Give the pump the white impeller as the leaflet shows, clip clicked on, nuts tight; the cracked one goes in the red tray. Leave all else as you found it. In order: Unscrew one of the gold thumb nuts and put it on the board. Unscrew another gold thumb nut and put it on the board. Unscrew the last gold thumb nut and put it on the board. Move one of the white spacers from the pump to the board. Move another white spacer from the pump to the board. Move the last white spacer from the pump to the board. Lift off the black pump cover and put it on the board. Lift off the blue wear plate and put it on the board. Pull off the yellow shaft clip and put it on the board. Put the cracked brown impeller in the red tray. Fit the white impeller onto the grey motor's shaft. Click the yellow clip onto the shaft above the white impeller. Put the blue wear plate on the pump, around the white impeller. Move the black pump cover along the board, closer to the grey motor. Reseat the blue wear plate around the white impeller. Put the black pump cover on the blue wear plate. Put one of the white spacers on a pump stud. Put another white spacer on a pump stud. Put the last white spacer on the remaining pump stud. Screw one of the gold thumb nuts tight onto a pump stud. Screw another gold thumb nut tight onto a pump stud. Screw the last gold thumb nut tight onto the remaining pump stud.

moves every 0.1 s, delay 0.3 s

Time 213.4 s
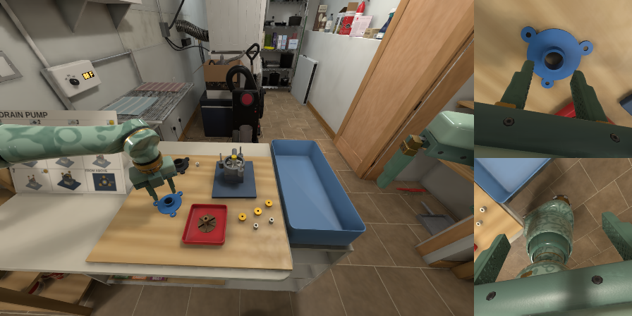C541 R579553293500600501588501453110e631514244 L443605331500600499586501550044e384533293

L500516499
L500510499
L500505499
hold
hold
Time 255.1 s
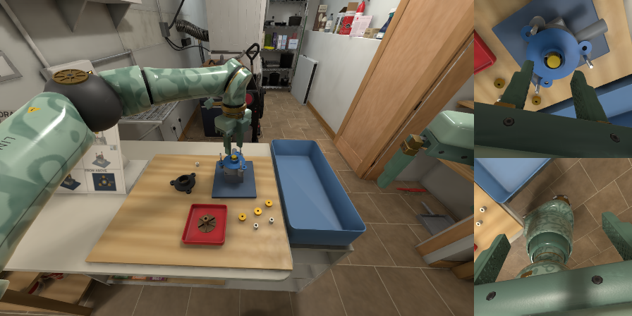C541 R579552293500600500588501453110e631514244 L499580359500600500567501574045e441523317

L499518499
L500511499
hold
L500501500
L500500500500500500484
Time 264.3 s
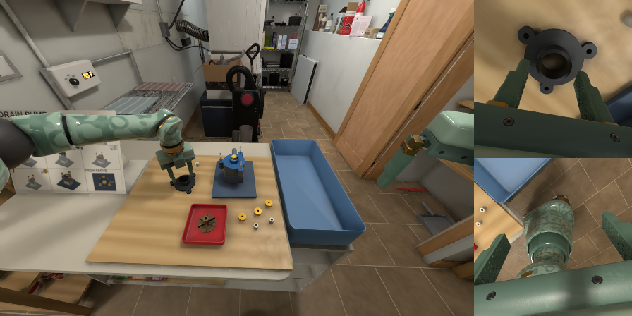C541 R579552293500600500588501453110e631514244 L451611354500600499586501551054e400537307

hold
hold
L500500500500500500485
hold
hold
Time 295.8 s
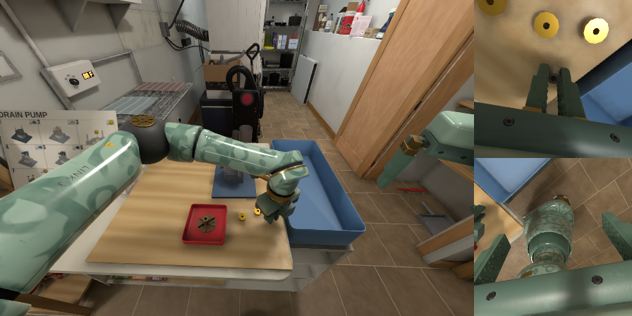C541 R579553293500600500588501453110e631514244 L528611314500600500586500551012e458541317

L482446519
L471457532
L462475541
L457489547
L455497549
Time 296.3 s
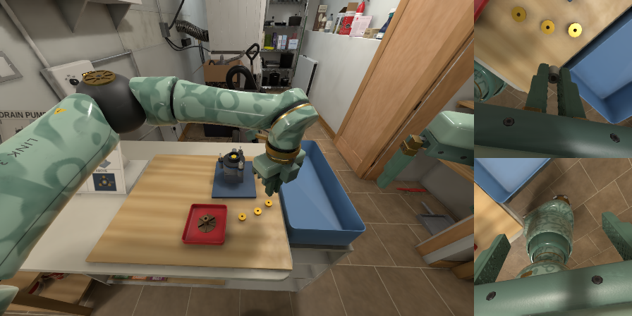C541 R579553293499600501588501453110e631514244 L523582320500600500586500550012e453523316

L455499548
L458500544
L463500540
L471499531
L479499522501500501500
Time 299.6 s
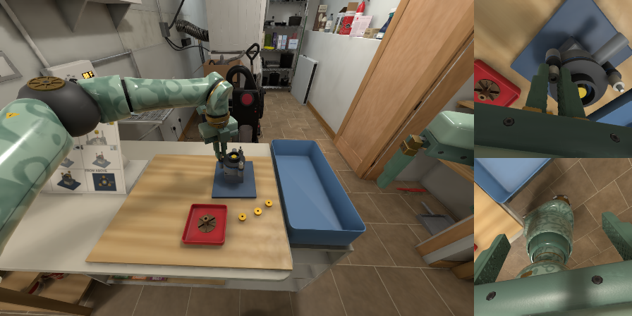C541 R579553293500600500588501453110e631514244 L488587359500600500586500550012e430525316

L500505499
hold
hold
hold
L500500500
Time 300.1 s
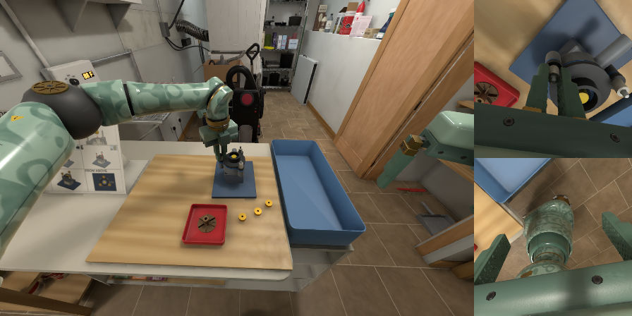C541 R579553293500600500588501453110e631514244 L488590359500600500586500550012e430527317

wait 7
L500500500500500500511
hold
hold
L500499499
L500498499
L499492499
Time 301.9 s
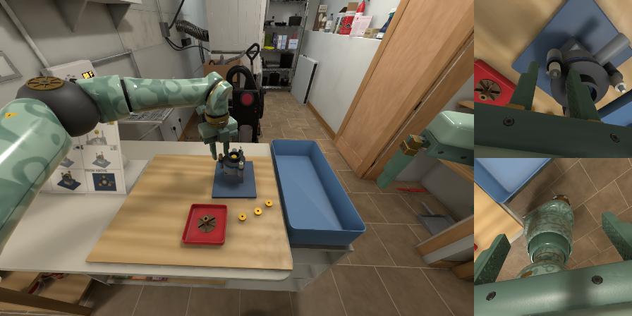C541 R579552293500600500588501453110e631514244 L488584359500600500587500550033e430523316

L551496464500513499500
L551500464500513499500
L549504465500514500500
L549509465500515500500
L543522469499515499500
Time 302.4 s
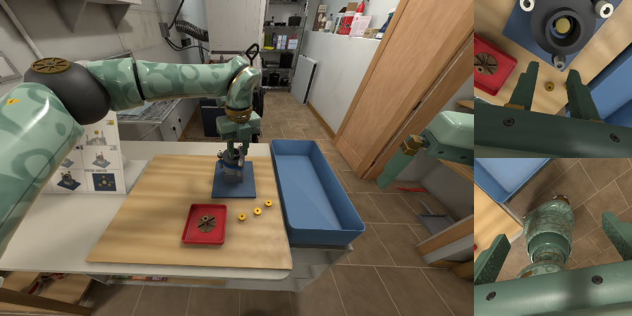C541 R579553293500600500588501453110e631514244 L508577345500600500594500533034e442519316

L534537475499515499500
L520545485500513500500
L509544493500511500500
L503537497500508499500
L500528499500505499500
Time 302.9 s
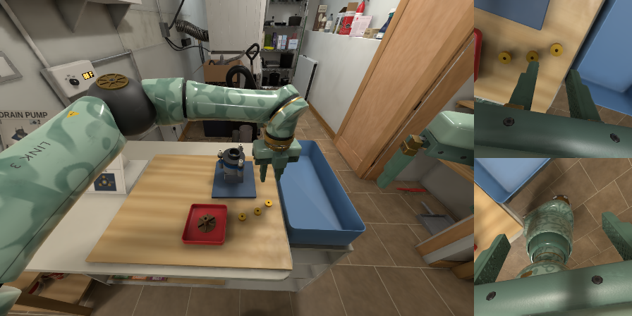C541 R579553293500600500588501453110e631514244 L527591331499600500600501507034e458527316

L499518500501503499500
L499511500501502500500
L499505499500501500500
L500502499
hold
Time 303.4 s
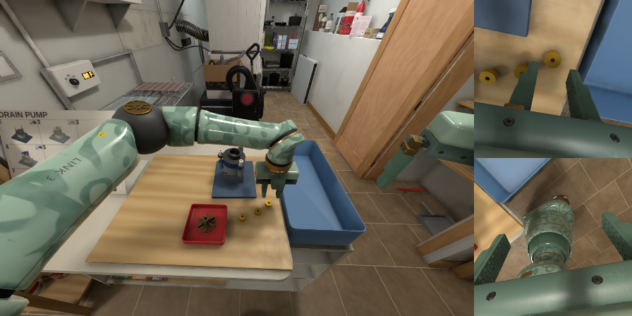C541 R579553293500600500588501453110e631514244 L528605330500600500600500498034e459534316

hold
L500508500
L500516499
L500521499
L499521499
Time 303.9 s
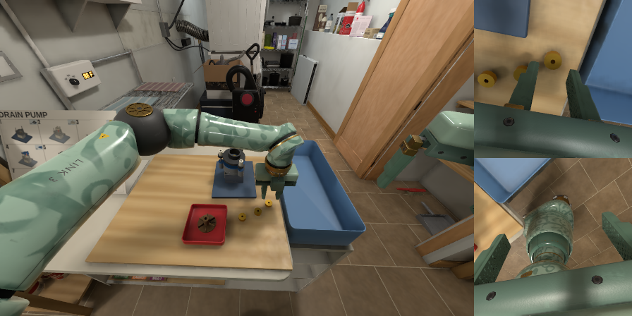C541 R579553293500600500588501453110e631514244 L528606330500600500600500497034e459535316

L499517499
L500510499
L500504500
hold
hold
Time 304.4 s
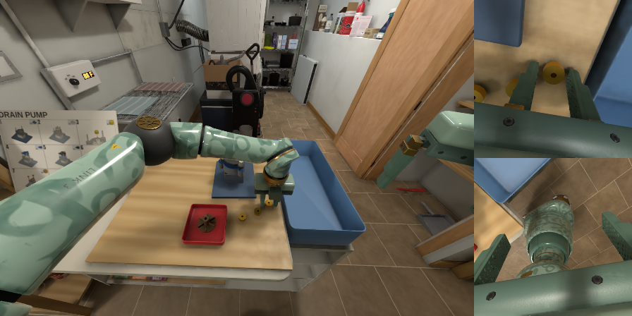C541 R579553293500600500588501453110e631514244 L528616330500600500600500497034e460542316

L500499500500500500484
hold
hold
L500500499
L500500499500500500495
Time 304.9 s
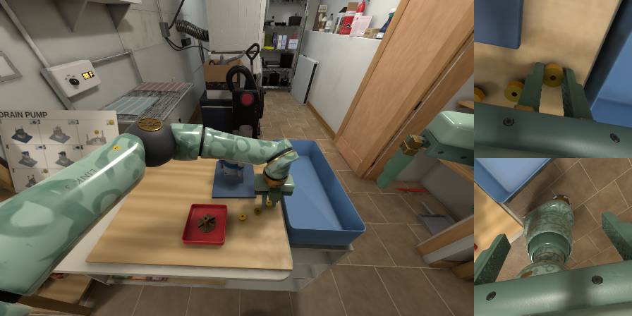C541 R579553293500600500588501453110e631514244 L528617330500600500600500497022e461542316

hold
L500501499
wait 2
L500492499
L500481499500499500500
L500466500500491500500
L499454500500482500500
L499444501500472500500
L497440502500464500500
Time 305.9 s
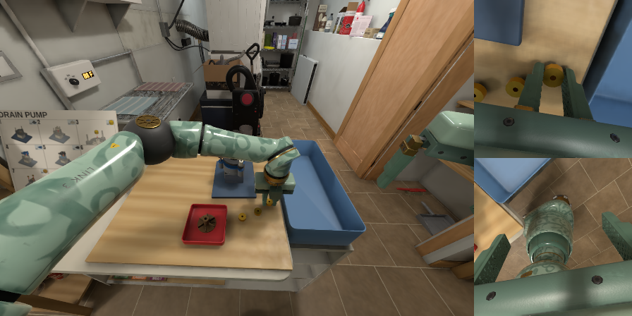C541 R579553293500600500588501453110e631514244 L528613330500600500600500498022e460540316

L491443506500457500500
L484451511499453500500
L475464518499450499500
L468477523500450500500
L463488527500450500500
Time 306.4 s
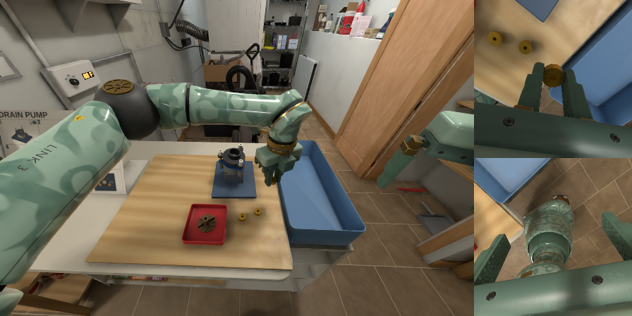C541 R579553293500600500588501453110e631514244 L526583332500600500582500558022e455522315

L460496530500450500500
L458500531500450500500
L457500530500451500500
L461499527500455500500
L467499523500462500500
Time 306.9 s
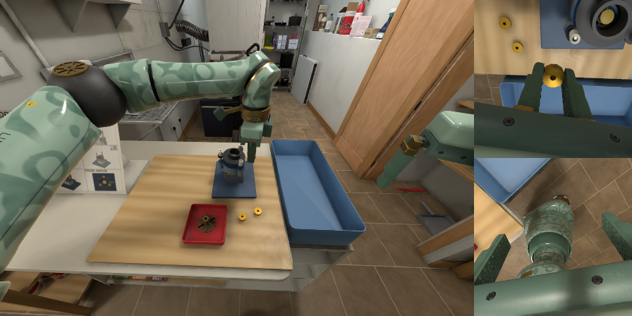C541 R579553293500600501588501453110e631514244 L510574344500600500512500599022e443521316

L475500518500470501500
L482500513500478501500
L488499508501486500500
L493499504501492500500
L497499502500496500500
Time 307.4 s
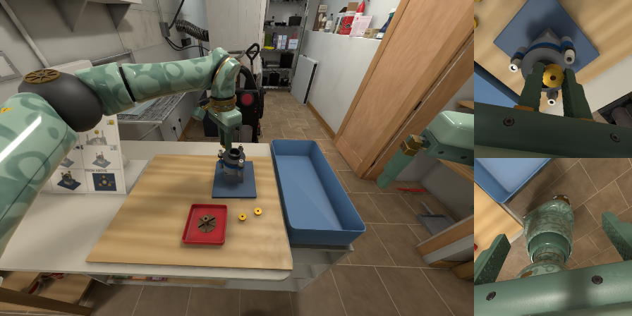C541 R579552293500600501588501453110e631514244 L492574357500600499440501580022e433523316

hold
hold
hold
hold
hold
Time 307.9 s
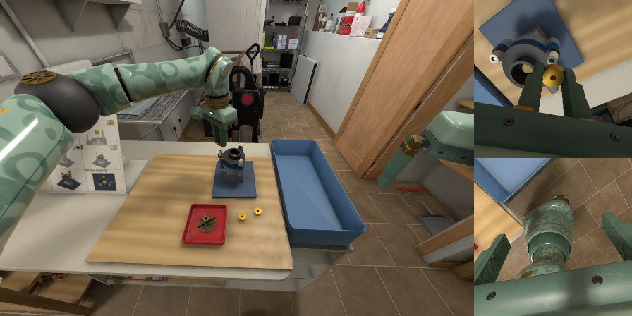C541 R579553293500600500588501453110e631514244 L488574360500600500429500570022e431523316

L500501499
L499503498
L499505498
L499505498
L499505499
L499505499
L499505499
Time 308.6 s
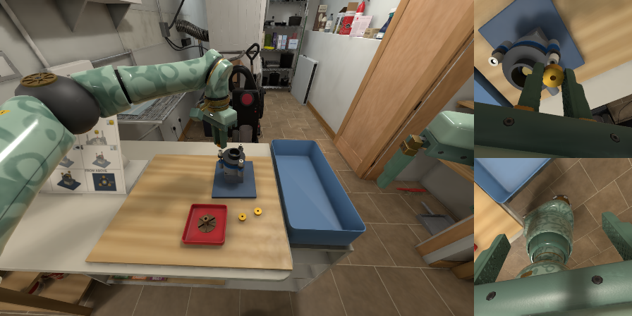C541 R579553293500600500588501453110e631514244 L488576360500600500429500570022e431524316

L500505499
L500505499
L500505499
L500505500
L500505500
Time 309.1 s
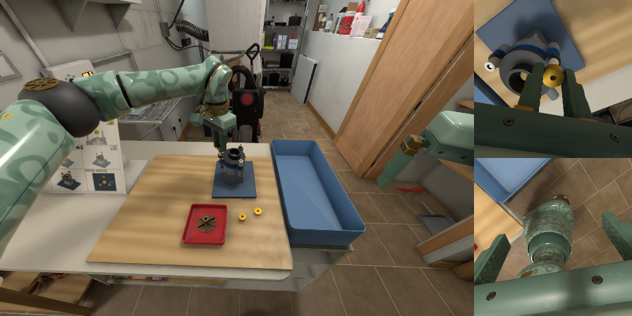C541 R579553293500600500588501453110e631514244 L488579359500600499429500570022e430526316

L500505499
L499505499
L499505499
L500506500
L500505500
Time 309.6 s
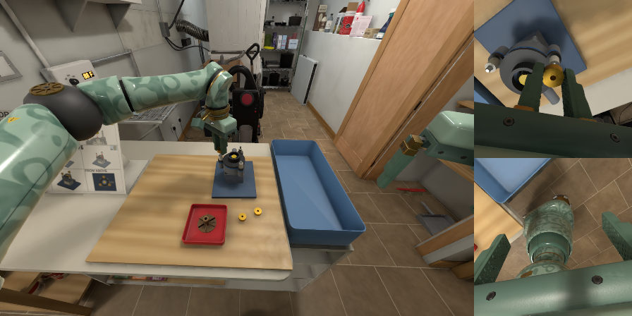C541 R579553293500600500588501453110e631514244 L488582359500600500429500570022e430528317

L501503499
L501502499
hold
hold
L500501499500516500500
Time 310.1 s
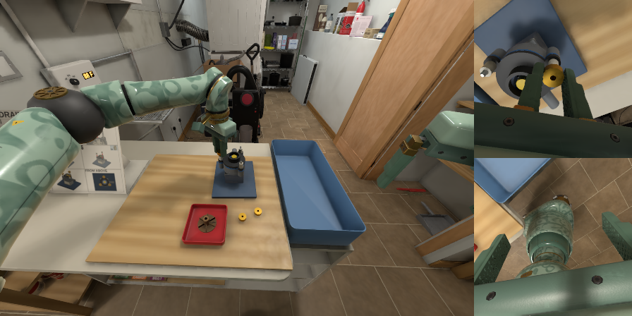C541 R579553293500600501588501453110e631514244 L487584360500600499429500570022e430529317

L500500499500533500500
L500500499500547500500
L500500499500556501500
L500500499500560501500
L500500500500561501500
L500500500500561501500
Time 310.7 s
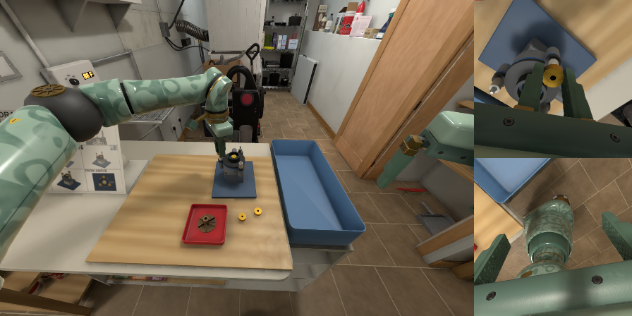C541 R579553293500600500588501453110e631514244 L487584359500600500463500593022e429528317

L500500500500561501500
L500500500500561501500
L500500500500561501500
L500500500500561501500
L500500500500561501500
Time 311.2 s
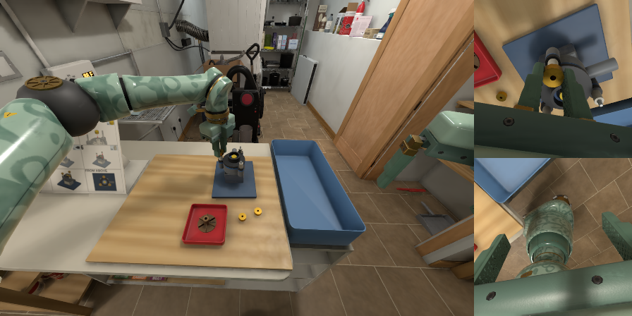C541 R579553293500600501588501453110e631514244 L487584359500600500575500566022e430524316

L500500500500561501500
L500500500500561501500
L500500500500561501500
L500500500500561501500
L500500500500561501500
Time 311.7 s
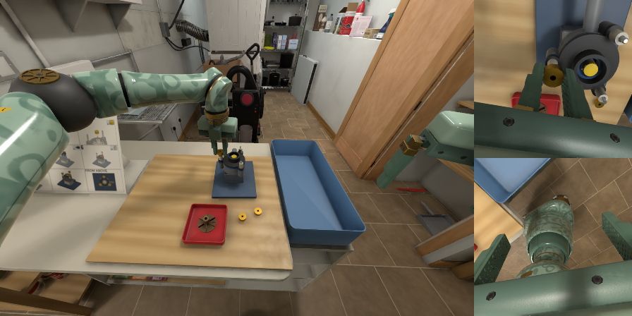C541 R579552293500600501588501453110e631514244 L487584359500600500596500472022e430522316

L500500500500561501500
L500500500500561501500
L500500500500561501500
L500500500500561501500
L500500500500561501500
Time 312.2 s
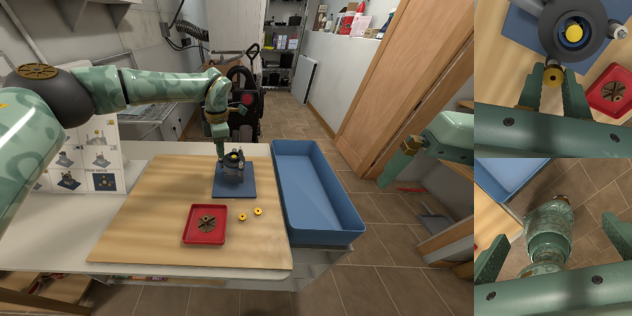C541 R579553293500600500588501453110e631514244 L487585359500600500516499401022e431520315

L500500500500561501500
L500500500500560501500
L500500500500552501500
L500500500500540501500
L500500500500523501500
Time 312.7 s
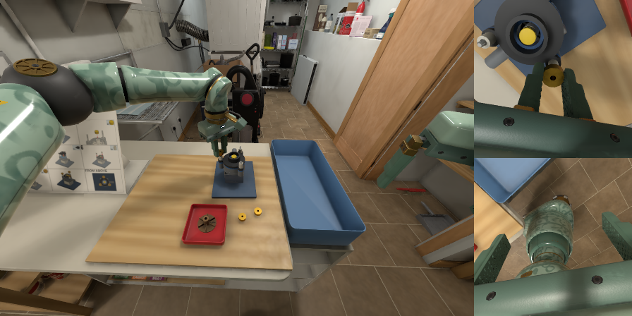C541 R579553293500600500588501453110e631514244 L487585359500600500418500443022e431519315

hold
hold
hold
L500500499500500500510
L500500499500500500509
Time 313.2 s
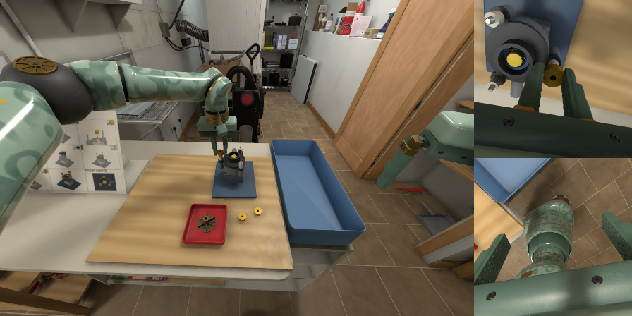C541 R579553293500600501588501453110e631514244 L487585360500600500400500500022e432518315

hold
L500499500
L500499500500491501500
L500499499501477500500
L500499499501461500500
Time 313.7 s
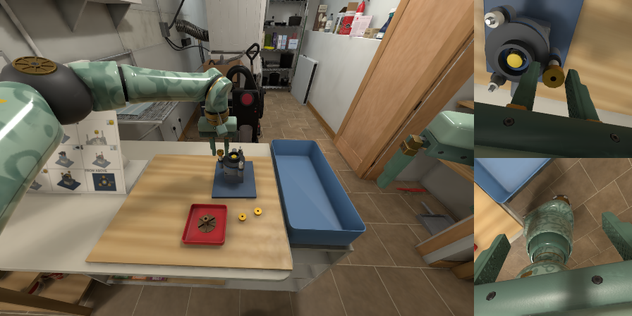C541 R579553293500600500588501453110e631514244 L487585359500600500400500500031e432518315

L499499500500449499500
L499500500500442499500
L499500500501439499500
L500500499501439499500
L500499499500439499500
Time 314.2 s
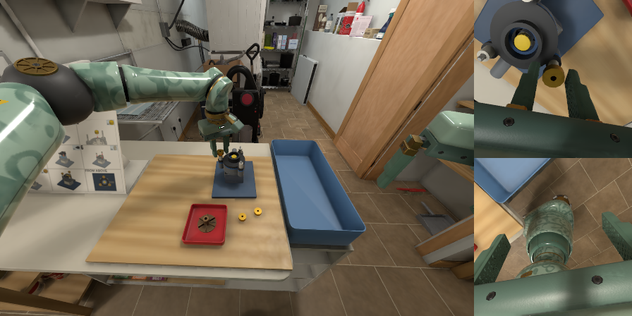C541 R579553293500600501588501453110e631514244 L487585360500600500419500441031e432519315

L500499499500439499500
L500500499500439500500
L500500499500439500500
L500499500501439499500
L500499500501439499500
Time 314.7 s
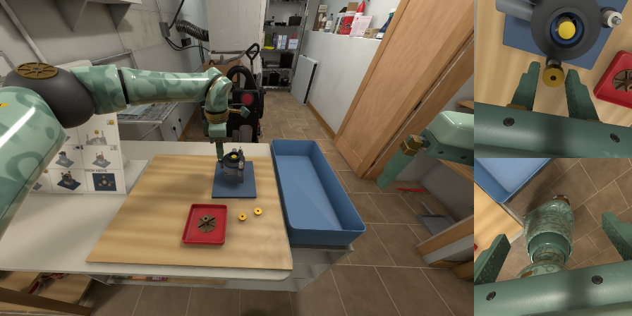C541 R579553293500600500588501453110e631514244 L487585359500600500519500402031e431520315

L500500499501439499500
L500500499500439500500
L500500499500439500500
L500499500501439499500
L500499500501439499500
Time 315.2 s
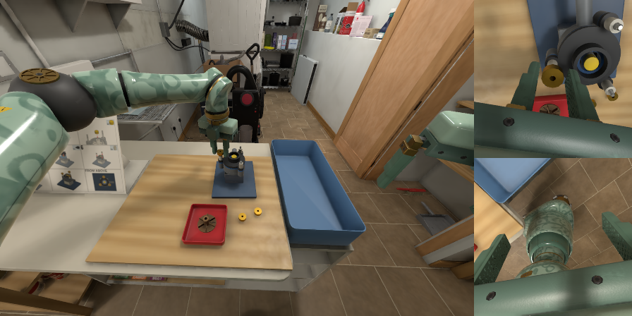C541 R579553293500600500588501453110e631514244 L487585359500600500599500485031e430523316

L499500499500439499500
L500500499500439499500
L500500500500439500500
L500499499500439500500
L500500499500440499500
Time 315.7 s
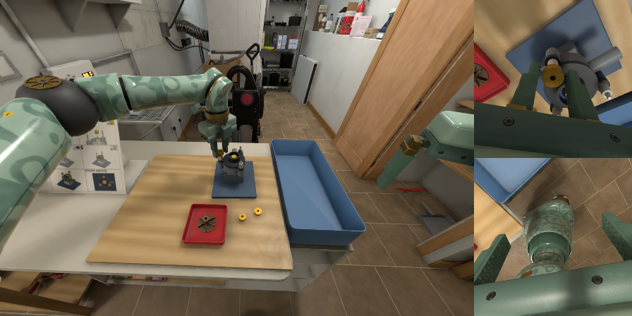C541 R579553293500600500588501453110e631514244 L487585359500600500556500583031e430525316

L500500499501440499500
L500500499500444500500
L500499500500453500500
L500499500500468499487
L500500499500485499500
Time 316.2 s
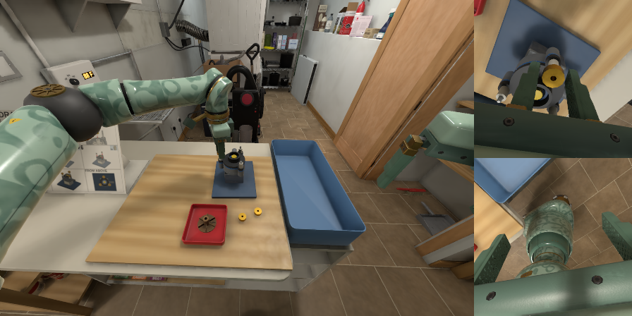C541 R579552293500600500588501453110e631514244 L487585359500600500452500588031e430529317

L500500499
hold
L500500499500509500500
L500500499500524501495
L500500499500539501500
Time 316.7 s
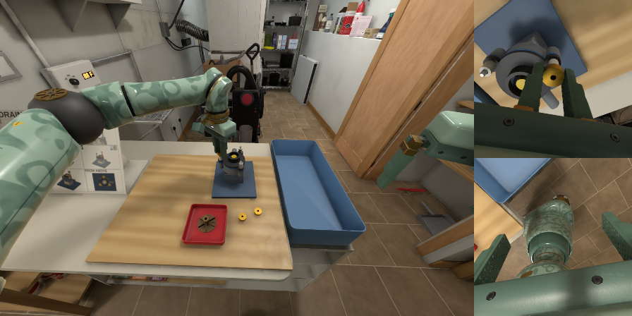C541 R579553293500600500588501453110e631514244 L487585360500600500428500570022e429530317

L499500499500551501500
L499500499500558501500
L499500499500561501500
L499500500500561501500
L499500500500561501500
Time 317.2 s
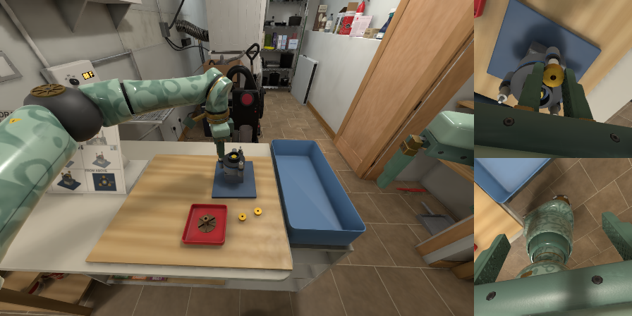C541 R579553293500600500588501453110e631514244 L487585359500600500495500600022e429527317

L499500500500561502500
L499500500500561502500
L500500500500561501500
L500500500500561501500
L500500501500561501500
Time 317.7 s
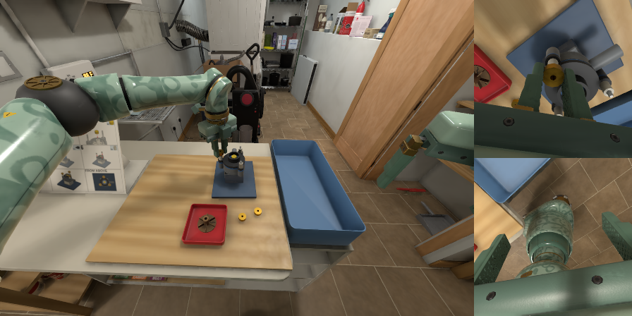C541 R579553293500600501588501453110e631514244 L487585359500600500588500548022e430524316

L500500501500561501500
L500500501500561501500
L500500501500561501500
L500500500500561501500
L500500500500561501500
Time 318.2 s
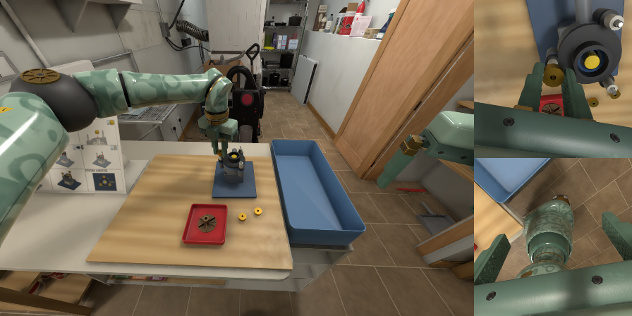C541 R579552293500600501588501453110e631514244 L487585359500600499587500451022e431522316

L501500500500561501500
L501500500500561501500
L501500500500561500500
L501500500500561500500
L501500499500561501500
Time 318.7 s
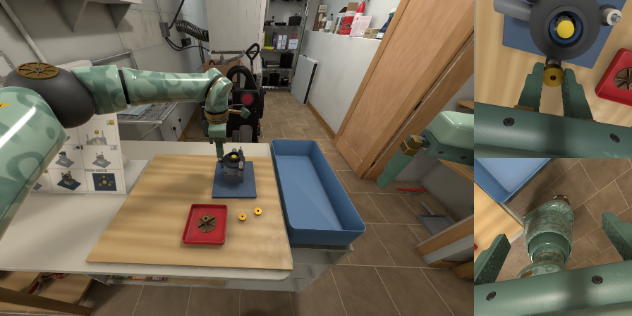C541 R579552293500600500588501453110e631514244 L487585359500600500483500402022e431520315

L501500499500562501500
L500500499499556501500
L500500499499547501500
L500500499500532501500
L500500499500515501500
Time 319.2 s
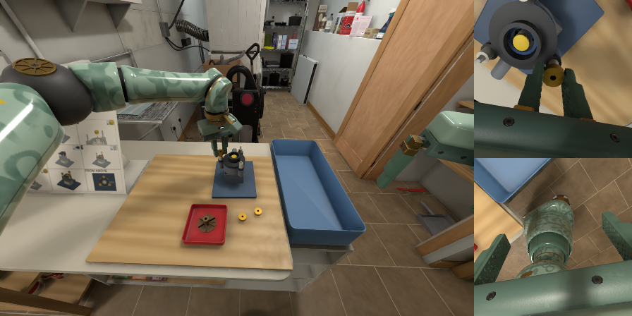C541 R579553293500600500588501453110e631514244 L487585360501600500404501471022e431519315

hold
hold
L500499499500500500510
L500499499500500500509
hold
